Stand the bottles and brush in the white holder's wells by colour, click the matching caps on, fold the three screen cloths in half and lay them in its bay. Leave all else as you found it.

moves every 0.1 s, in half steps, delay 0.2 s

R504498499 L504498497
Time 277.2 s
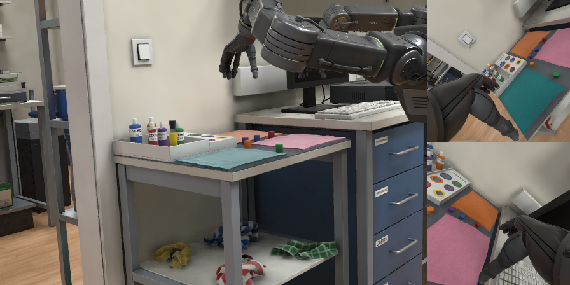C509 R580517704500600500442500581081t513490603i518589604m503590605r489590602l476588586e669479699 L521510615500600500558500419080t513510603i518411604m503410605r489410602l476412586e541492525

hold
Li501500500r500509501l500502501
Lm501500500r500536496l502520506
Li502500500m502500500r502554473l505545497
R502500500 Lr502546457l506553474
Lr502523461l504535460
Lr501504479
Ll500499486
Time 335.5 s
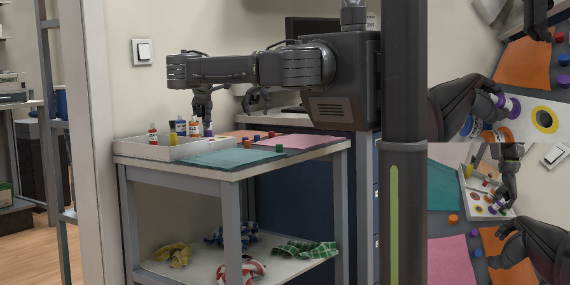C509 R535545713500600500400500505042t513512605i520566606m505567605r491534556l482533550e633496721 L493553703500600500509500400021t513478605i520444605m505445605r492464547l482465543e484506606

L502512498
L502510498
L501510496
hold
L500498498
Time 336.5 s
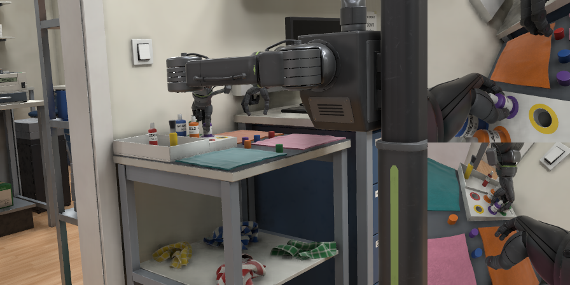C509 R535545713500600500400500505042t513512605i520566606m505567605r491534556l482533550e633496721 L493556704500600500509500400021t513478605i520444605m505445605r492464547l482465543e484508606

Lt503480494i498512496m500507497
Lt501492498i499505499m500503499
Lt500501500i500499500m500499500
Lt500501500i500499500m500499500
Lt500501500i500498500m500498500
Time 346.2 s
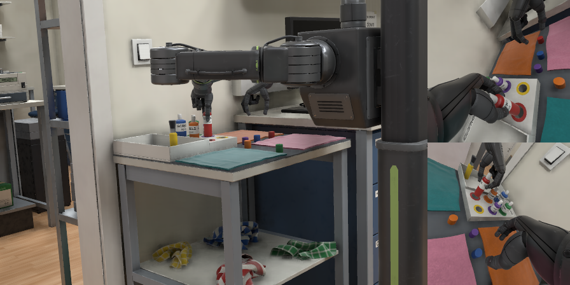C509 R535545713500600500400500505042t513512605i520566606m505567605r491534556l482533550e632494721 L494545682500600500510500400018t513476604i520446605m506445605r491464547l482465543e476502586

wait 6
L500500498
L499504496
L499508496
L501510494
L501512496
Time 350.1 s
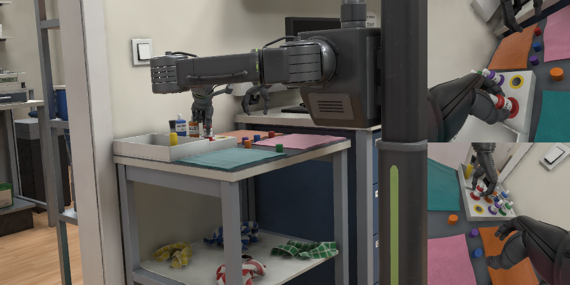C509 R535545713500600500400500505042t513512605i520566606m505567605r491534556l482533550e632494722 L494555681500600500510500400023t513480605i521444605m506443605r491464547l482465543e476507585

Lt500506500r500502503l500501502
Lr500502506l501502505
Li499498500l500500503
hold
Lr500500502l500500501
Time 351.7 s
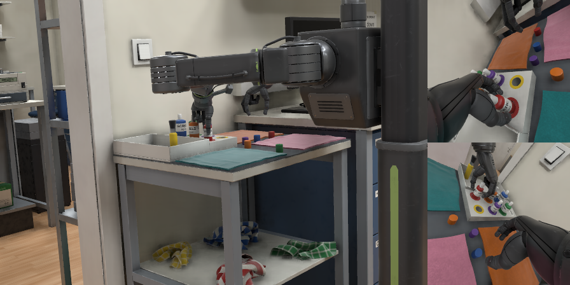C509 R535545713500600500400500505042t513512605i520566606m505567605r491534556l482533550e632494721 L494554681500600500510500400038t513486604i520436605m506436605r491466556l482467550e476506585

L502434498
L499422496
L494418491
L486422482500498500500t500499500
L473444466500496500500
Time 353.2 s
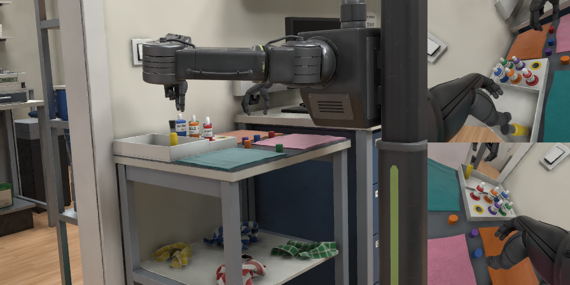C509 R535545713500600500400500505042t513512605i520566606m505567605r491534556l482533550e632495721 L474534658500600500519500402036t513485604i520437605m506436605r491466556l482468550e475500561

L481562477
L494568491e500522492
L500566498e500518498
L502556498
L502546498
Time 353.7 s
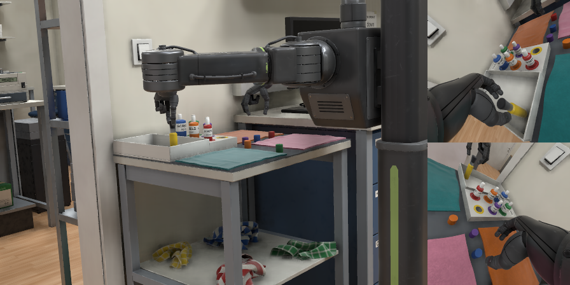C509 R535545713500600500400500505042t513512605i520566606m505567605r491534556l482533550e632494722 L469546653500600500520500402036t513485604i520437605m506437605r491466556l482468550e476504555

L502532498
L502522500
L502512500
hold
hold
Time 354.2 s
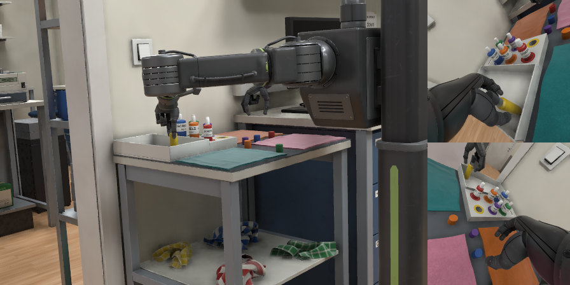C509 R535545713500600500400500505042t513512605i520566606m505567605r491534556l482533550e632495721 L469553653500600500521500402036t513485604i520437605m506437605r491466556l482468550e476506555

hold
Lt500495500i500505500m500504500
hold
Li500505500m500504500
Lt500496500i500505500m500504501
Lt500496500i500505500m500504501
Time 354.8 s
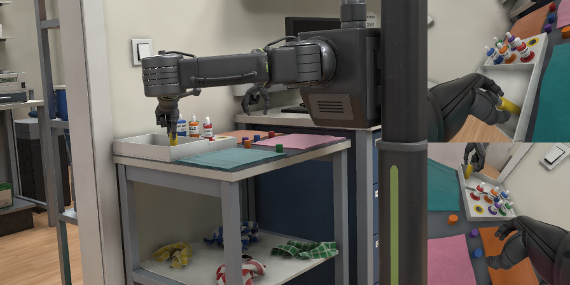C509 R535545713500600500400500505042t513512605i520566606m505567605r491534556l482533550e632495721 L469553653500600500521500402028t513481605i520441605m506440605r491466556l482468550e476506555

Lt500496500i500505500m500505500
Lt500496500i500505500m500506500
Lt499498500i500506500m500506500
Lt500501500i500500499m500505500
Lt500494499i500503499m499502499
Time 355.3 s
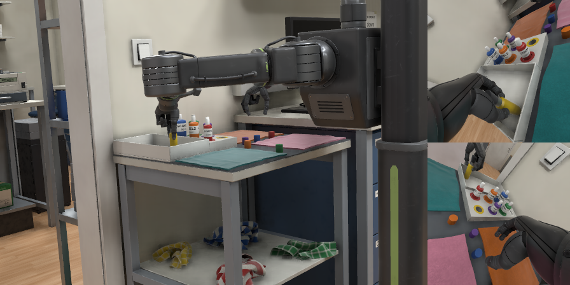C509 R535545713500600500400500505042t513512605i520566606m505567605r491534556l482533550e632495721 L469553653500600500521500402019t513478605i520447606m506447606r491466556l482468550e476506555

Lt502484495i499506498m499505497r500500498l501499498
Lt502476492i498511497m499507496
Lt502482494i498509497r500500497
Lt501483495i498510497l500500498
Li499511496m500509496r500500498
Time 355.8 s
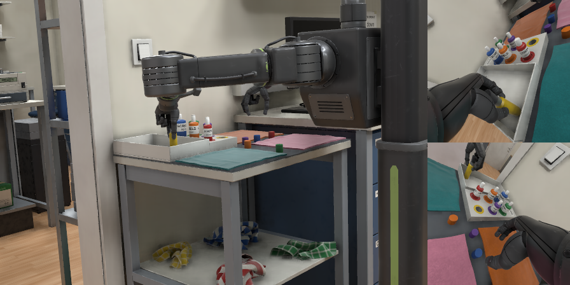C509 R535545713500600500400500505042t513512605i520566606m505567605r491534556l482533550e632495721 L469553653500600500521500402016t513476604i520448606m505448605r491466554l482467548e476506555

Lr500500498l500500498
Lt502482494r500500498l501500498
Lt502481494r500500498
Lt502480493r500500498l500499498
L502490498r500500498l500500498
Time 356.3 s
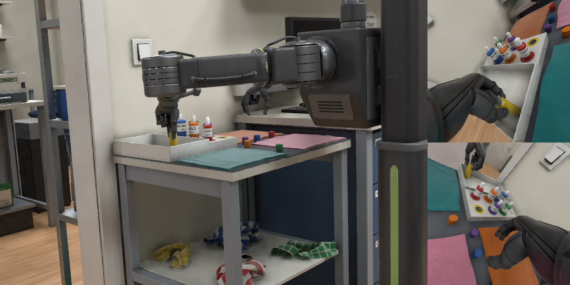C509 R535545713500600500400500505042t513512605i520566606m505567605r491534556l482533550e632495722 L469553653500600500521500402015t513476604i521449605m505448605r492467551l483467546e476506555

L502480498t502479493i497511496m500509496r500499498
L502464500t503479493m500510496r500499498l500499498
L502448500l500499499
L502428500t503478492i498512496r500499499
L502416498
L502406500t503477491m499510495r500499499
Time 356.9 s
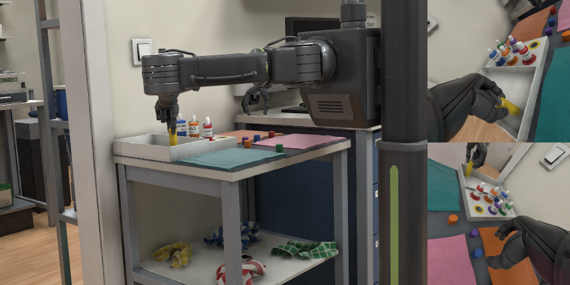C509 R535545713500600500400500505042t513512605i520566606m505567605r491534556l482533550e632495721 L469547653500600500521500402015t513476604i520449605m506448605r492466548l482465543e476504555

L504406501i497513495m499511495e500462510
L517416515t503477491r500499499
L532432531500502500500
L548456550500504500500
L556478561500506500500
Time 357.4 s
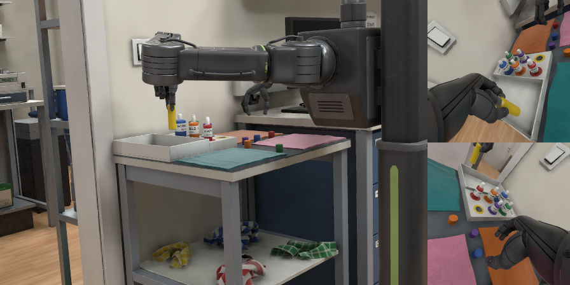C509 R535545713500600500400500505042t513512605i520566606m505567605r491534556l482533550e632494722 L470529654500600500521500402015t513476604i520448605m506448605r492464547l482465543e476497558

L564492567500506500500
L566496569500506500500
L566498569502506500500e504488575
L566498569502506500500
L566498569502506500500
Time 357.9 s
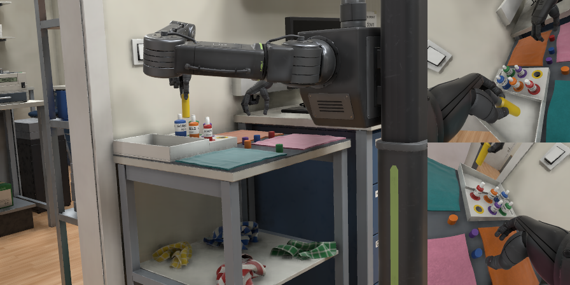C509 R535545713500600500400500505042t513512605i520566606m505567605r491534556l482533550e632494722 L482525667500600499517499401015t513476604i519448605m506448605r492464547l482465543e475495573

L566498569500506500500
L566500569500506500500
L566500569502506500500
L564506567502506500500e525492577
L560516562502506500500
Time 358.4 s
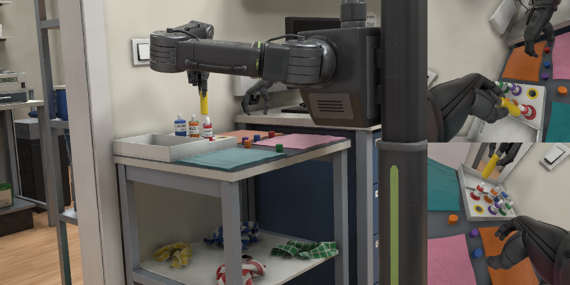C509 R535545713500600500400500505042t513512605i520566606m505567605r491534556l482533550e632494722 L495525682500600499513499401015t513476604i519448605m506448605r492464547l482465543e478493589

L545538544
L529560527
L512570510
L504568501
L502558498
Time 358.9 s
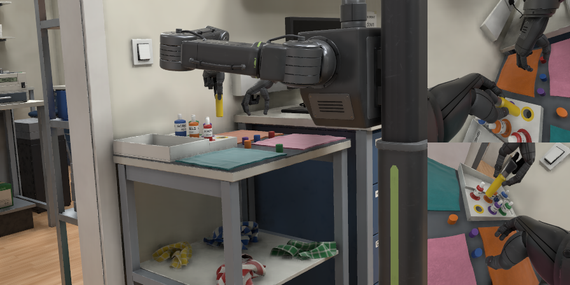C509 R535545713500600500400500505042t513512605i520566606m505567605r491534556l482533550e632494721 L505532693500600499510499400015t513476604i519448605m506448605r492464547l482465543e481495599

L502548498
L500534498
L500524498
hold
hold
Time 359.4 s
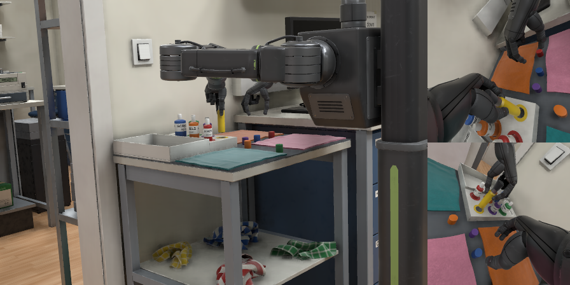C509 R535545713500600500400500505042t513512605i520566606m505567605r491534556l482533550e633495721 L505543693500600500509500400015t513476604i519448605m506448605r492464547l482465543e481501599

hold
L502500498
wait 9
L501502496
L501506496
L501510496
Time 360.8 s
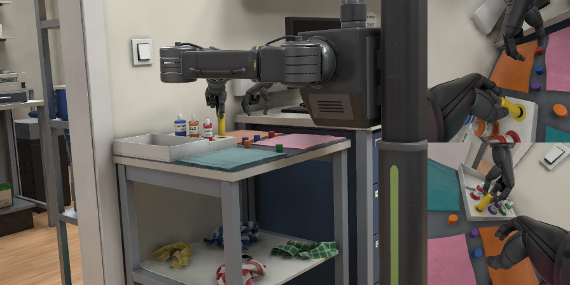C509 R535545713500600500400500505042t513512605i520566606m505567605r491534556l482533550e632495721 L505544693500600500509500400015t513476604i519448605m506448605r492464547l482465543e481501599

L501510496
L501512496
L502512498
L502514498
L502512498
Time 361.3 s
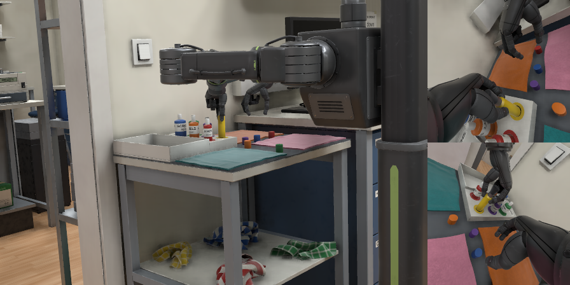C509 R535545713500600500400500505042t513512605i520566606m505567605r491534556l482533550e632495721 L505547693500600500510500400015t513476604i519448605m506448605r492464547l482465543e481502599

L502512498
L502512498
L502514498
L500514498
L500514498
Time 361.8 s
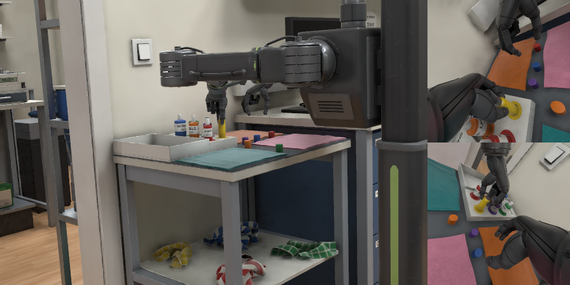C509 R535545713500600500400500505042t513512605i520566606m505567605r491534556l482533550e632495721 L505550693500600500510500400015t513476604i519448605m506448605r492464547l482465543e481504599

L500512498e500500502
L502512498
L502512498
L502512498t503478492i498514494
L500510498
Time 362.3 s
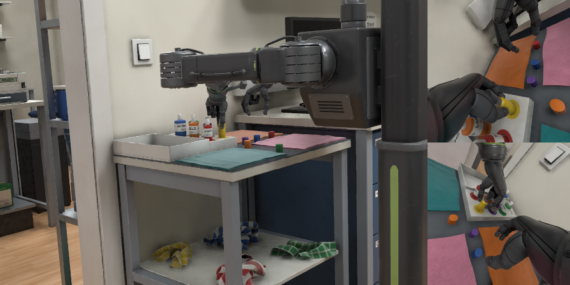C509 R535545713500600500400500505042t513512605i520566606m505567605r491534556l482533550e632495721 L505553693500600500510500400015t513476604i519448605m506448605r492464547l482465543e481505599

L500498498
L500498498
hold
hold
hold
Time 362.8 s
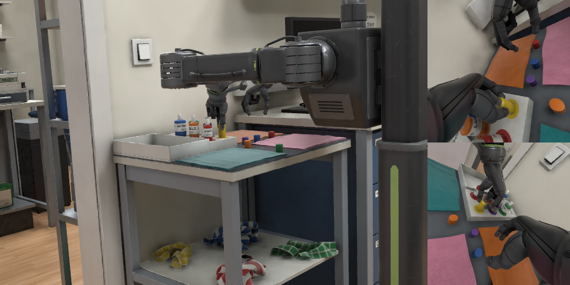C509 R535545713500600500400500505042t513512605i520566606m505567605r491534556l482533550e632495721 L505553693500600500509500400015t513477604i520449605m506448605r492464547l482465543e481505599

hold
Li498513495m499510496
Lt501489497i499506498m499505498
Lt500501500i500499500m501500500
Lm500499500
Lt500501500i500498500m501498500
Lt500501500i500498500m500498500
Lt500503500i500497500m500496500
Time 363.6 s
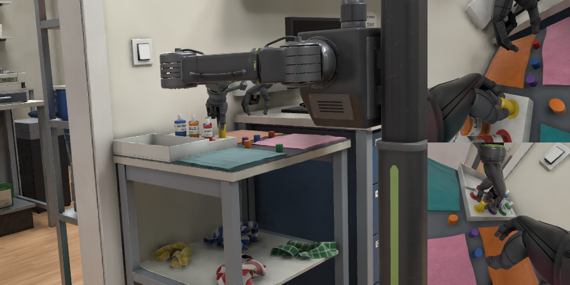C509 R535545713500600500400500505042t513512605i520566606m505567605r491534556l482533550e632495721 L505553693500600500510500400019t513479604i520447605m506447605r492464547l482465543e481505599

Lt500508500i500491500m500490500r500502502l500501503
Lt500506500r500502505
Lt500503500i500493500m500494500r500501504l501502503
Lm499498500r499499504l501501504
Lr500500504
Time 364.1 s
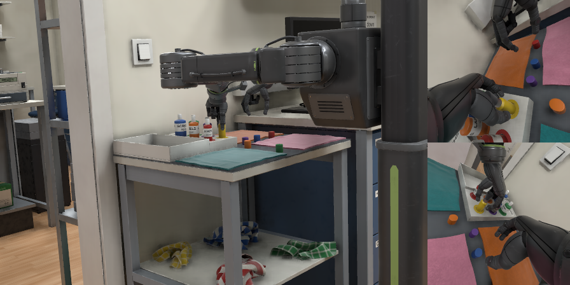C509 R535545713500600500400500505042t513512605i520566606m505567605r491534556l482533550e632495721 L505553693500600500510500400034t513485604i520439605m506437605r492466550l482466546e481505599

hold
Lr500501503
Ll500500501
hold
hold
L502492498
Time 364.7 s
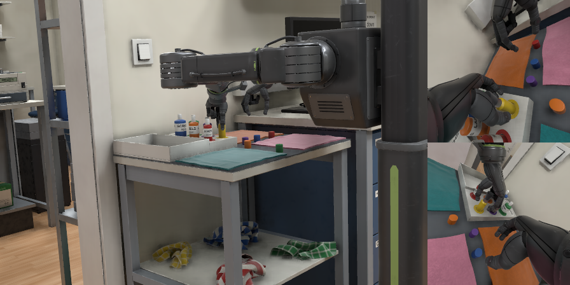C509 R535545713500600500400500505042t513512605i520566606m505567605r491534556l482533550e632495721 L505553693500600500510500400035t513485604i520437605m505437605r492466555l482467550e481505599

L502482498
L502464498
L501450496
L501432496
L497420496
L488418490500502500500
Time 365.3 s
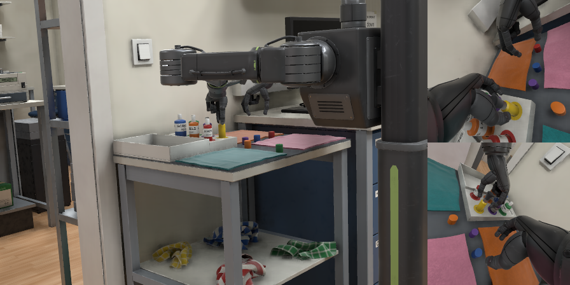C509 R535545713500600500400500505042t513512605i520566606m505567605r491534556l482533550e632495721 L505546693500600500510500400035t513485604i520437605m505437605r492466555l482467550e481502599

L472426483500506500500
L452450470500510500500e489478465
L434472462500514500500
L424490453500514500500
L420496452500514500500
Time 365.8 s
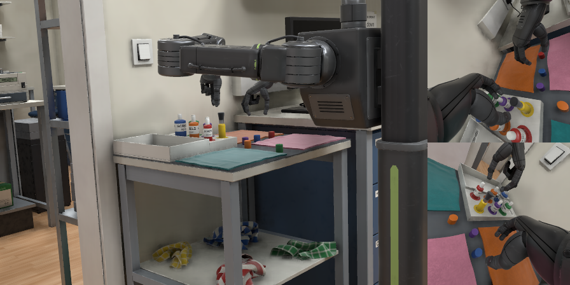C509 R535545713499600500400500505042t513512605i520566606m505567605r491534556l482533550e633495721 L499533689500600500505500400035t513485604i520437605m505437605r492466555l482467550e479496594

L419498450500516500500
L418500452500516500500
L420504452500516500500
L420508454500514500500
L421516456500514502500
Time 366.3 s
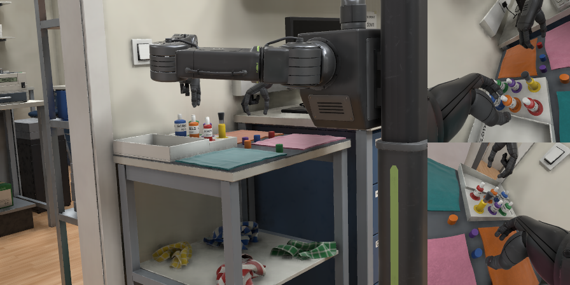C509 R535545713500600500400500505042t513512605i520566606m505567605r491534556l482533550e633495721 L482533680500600500494500400035t513485604i520437605m505437605r492466555l482467550e476500583

L421524458500512502500e495514474
L426532461500510500500
L432538464500510500500
L439540469500508500500
L449540475
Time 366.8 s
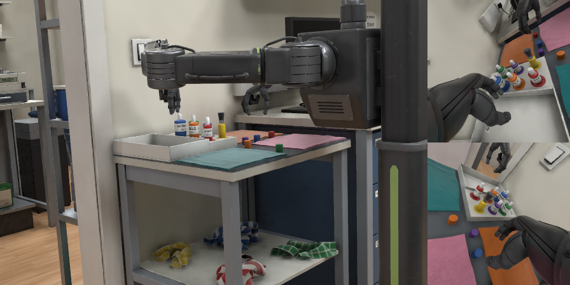C509 R535545713500600500400500505042t513512605i520566606m505567605r491534556l482533550e633495721 L466538672500600501485501401035t513485604i520437605m505437605r492466555l482467550e475503576

L460534481500504502500
L469530486
L477522488
L486516490498502500500
hold
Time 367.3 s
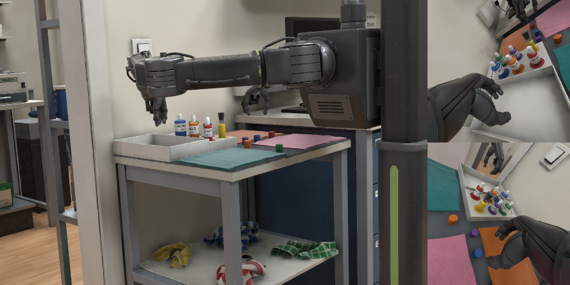C509 R535545713500600500400500505042t513512605i520566606m505567605r491534556l482533550e633495721 L457545668500600501482501402035t513485604i520437605m505437605r492466555l482467550e475508575

hold
hold
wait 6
R502502498500502500500
R502506498500506500500t500501500m500499500
R500516498500512500500
